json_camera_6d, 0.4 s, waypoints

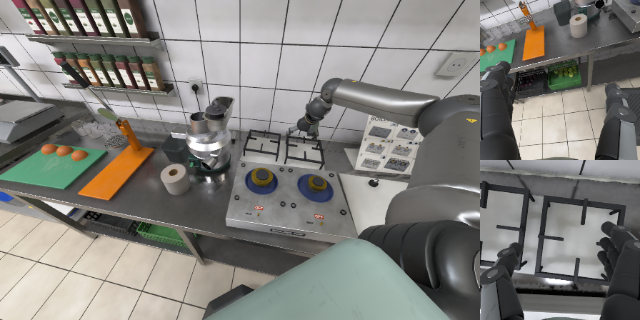R 311 -132 823, 5 29 96, 100 1 -5, 111, tips 0 -64 146, 23 64 147, 0 64 147, -23 64 147. L -528 266 176, 13 -24 96, 90 44 -1, 126, tips 0 76 145, 23 -74 147, 0 -74 147, -23 -74 147. Base. Head -24 45. Camera 1473, 0 -71 -71
{"right": {"position": [0.311, -0.132, 0.823], "rotation": [0.022, -0.958, 0.287, 0.999, 0.007, -0.053], "gripper": 0.111, "thumb": [0.000, -0.064, 0.146], "index": [0.023, 0.064, 0.147], "middle": [0.000, 0.064, 0.147], "ring": [-0.023, 0.064, 0.147]}, "left": {"position": [-0.528, 0.266, 0.176], "rotation": [0.417, -0.866, -0.275, 0.899, 0.437, -0.013], "gripper": 0.126, "thumb": [0.000, 0.076, 0.145], "index": [0.023, -0.074, 0.147], "middle": [0.000, -0.074, 0.147], "ring": [-0.023, -0.074, 0.147]}, "base": [0.000, 0.000, 0.000], "head": [-0.413, 0.786]}

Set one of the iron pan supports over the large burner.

{"right": {"position": [0.413, -0.150, 0.873], "rotation": [0.190, -0.942, 0.275, 0.972, 0.141, -0.188], "gripper": 0.115, "thumb": [0.000, -0.067, 0.145], "index": [0.023, 0.066, 0.146], "middle": [0.000, 0.066, 0.146], "ring": [-0.023, 0.066, 0.146]}, "left": {"position": [-0.528, 0.266, 0.176], "rotation": [0.417, -0.866, -0.275, 0.899, 0.437, -0.013], "gripper": 0.126, "thumb": [0.000, 0.076, 0.145], "index": [0.023, -0.074, 0.147], "middle": [0.000, -0.074, 0.147], "ring": [-0.023, -0.074, 0.147]}, "base": [0.000, 0.000, 0.000], "head": [-0.413, 0.786]}
